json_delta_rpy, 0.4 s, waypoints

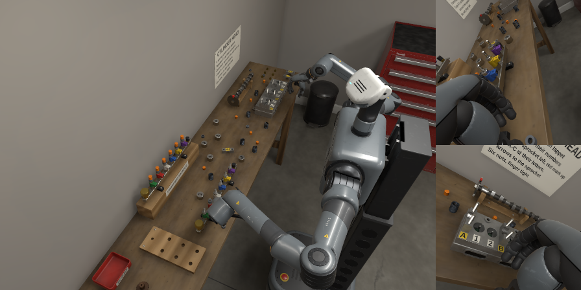R 342 -522 160, 1 1 -100, 92 -40 0, 36, tips 17 21 123, 26 73 125, 6 73 124, -13 40 66. L 448 288 79, 0 0 -100, -37 93 0, 28, tips 17 -24 124, 26 -69 124, 6 -69 124, -13 -40 67. Base. Camera 211 963 1194, 26 -66 -71, -93 -36 0

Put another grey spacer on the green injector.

{"right": {"position": {"x": 0.0, "y": -0.1, "z": -0.1}, "thumb": {"thumb_x": -0.1, "thumb_y": -0.5, "thumb_z": 0.0}, "index": {"index_x": -0.2, "index_y": -0.6, "index_z": -0.1}, "middle": {"middle_x": 0.0, "middle_y": 0.6, "middle_z": 0.0}, "ring": {"ring_x": -0.1, "ring_y": 0.0, "ring_z": 0.1}}, "left": {"position": {"x": -3.1, "y": -2.7, "z": -43.2}, "rotation": {"roll": 0.4, "pitch": 0.5, "yaw": 5.4}, "grip": 0.42, "thumb": {"thumb_x": 0.0, "thumb_y": 6.0, "thumb_z": 0.0}, "index": {"index_x": 1.0, "index_y": -6.0, "index_z": 0.0}, "middle": {"middle_x": 0.0, "middle_y": -6.0, "middle_z": 0.0}, "ring": {"ring_x": 0.0, "ring_y": 0.0, "ring_z": 0.1}}}
